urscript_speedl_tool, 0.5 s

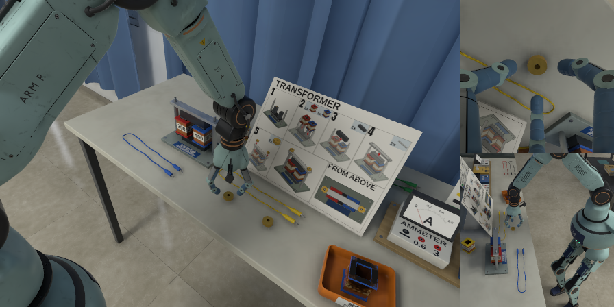R 26 569 551, 0 100 0, -84 0 54, 55, tips 0 -35 146, 31 18 147, -31 17 146. Base. Camera 1423, 3 63 77, 100 -5 0

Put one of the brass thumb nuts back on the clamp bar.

speedl(in_tool([-0.001, -0.001, 0.066, 0.00, 0.00, 0.00]), a=5)
rq_move(157)
set_thumb([0.000, 0.000, 0.000])
set_index([0.000, 0.000, 0.000])
set_middle([0.000, 0.000, 0.000])
set_base([0.000, 0.000, 0.000])
